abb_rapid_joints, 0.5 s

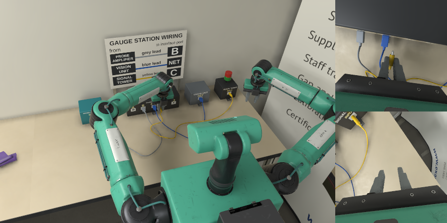R joints 122 67 -111 101 -84 91 -120, 573 -448 1016, 14 -7 -99, -48 -88 0, 32. L joints 103 9 -104 70 -83 77 -121, 714 -7 935, 19 0 -98, 0 -100 0, 11. Torso joints 536. Base. Camera -353 315 1927, 70 -24 -67, -29 -96 3
T_ROB_R: MoveAbsJ [122.0,67.4,-111.3,101.2,-84.5,91.4,-119.8], vmax, fine, tool0;
T_ROB_R: g_MoveTo 32.1;
T_ROB_L: MoveAbsJ [102.8,9.5,-104.2,69.9,-83.2,77.4,-120.6], vmax, fine, tool0;
T_ROB_L: g_MoveTo 11.2;
Set_torso [536.4];
Set_base [0.0,0.0,0.0];

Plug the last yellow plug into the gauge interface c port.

T_ROB_R: MoveAbsJ [122.1,67.3,-111.3,101.3,-84.4,91.5,-119.7], vmax, fine, tool0;
T_ROB_L: MoveAbsJ [99.9,2.7,-104.3,59.8,-84.0,76.6,-124.0], vmax, fine, tool0;
T_ROB_L: g_MoveTo 0.1;
